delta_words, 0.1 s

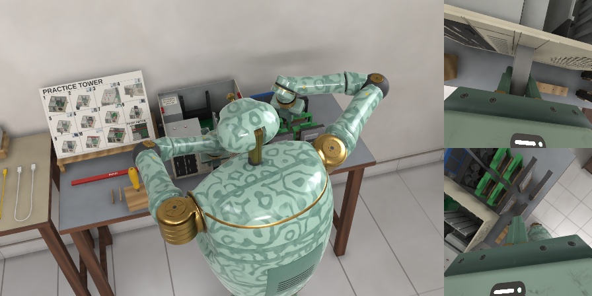R 186 1159 1306, 15 94 30, 89 0 -45, 0. L -111 1353 1281, -10 91 41, 97 0 23, 25. Base. Camera 2238, -4 70 71, 100 6 0

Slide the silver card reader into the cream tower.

R right 0 L left 3 up 1 away 11 close 25
